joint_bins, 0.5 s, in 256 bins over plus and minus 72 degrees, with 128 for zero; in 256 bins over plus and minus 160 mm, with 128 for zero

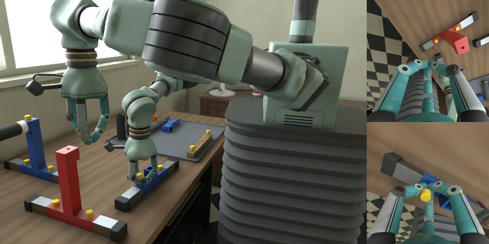R joints 85 -18 -102 65 -119 94 -23, 440 193 843, 1 -1 -100, -19 -98 0, 0, tips 0 -10 143, 7 3 142, -2 5 140. L joints 121 61 -111 98 -113 116 -12, 467 391 1061, 0 0 -100, 99 -14 0, 0, tips 0 7 147, 7 -3 147, -6 -4 147. Torso joints 351. Base. Camera 132 866 1280, 24 -92 -32, -96 -26 2

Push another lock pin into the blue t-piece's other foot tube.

130 128 129 129 129 129 128 50 128 128 128 127 127 126 128 128 127 128 128 128 128 128 128 128 0 128 128 128 128 128 128 128 128 128 128 128 128 128
